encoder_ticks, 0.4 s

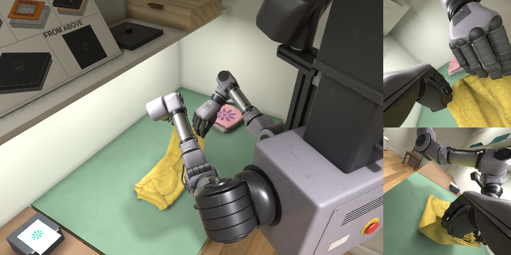R joints 53 -9 59 49 -112 -79, 591 -35 152, -7 23 -97, -27 93 24, 0, tips 15 47 121, 21 58 125, 5 57 124, -11 53 122, -30 54 110. L joints 45 -15 69 19 -77 -38, 692 35 150, 14 -15 -98, -66 72 -20, 0, tips 16 -44 122, 21 -58 126, 5 -58 125, -11 -52 122, -29 -53 110. Torso joints 494. Base. Camera -258 447 938, 71 -35 -61, -44 -90 1
2650,1943,2717,2610,770,1151,0,15,47,121,21,58,125,5,57,124,-11,53,122,-30,54,110,2563,1876,2837,2264,1174,1613,0,16,-44,122,21,-58,126,5,-58,125,-11,-52,122,-29,-53,110,494,0,0,2048

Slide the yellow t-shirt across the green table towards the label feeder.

2651,1943,2717,2609,770,1151,0,19,65,112,20,43,119,5,50,121,-11,53,122,-30,55,110,2562,1876,2837,2265,1175,1612,0,19,-65,112,20,-41,118,5,-50,122,-11,-52,122,-30,-53,110,494,-56,91,2048
